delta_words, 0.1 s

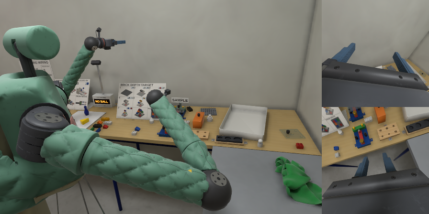R -4 515 1082, 25 75 61, 92 0 -39, 41. L -309 140 1564, 70 7 71, 72 2 -70, 110. Base. Camera 767, -3 39 92, 100 9 0

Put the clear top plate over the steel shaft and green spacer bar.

R up 1 near 1 tipaway 0 L up 1 near 2 tipaway 0 B527487445
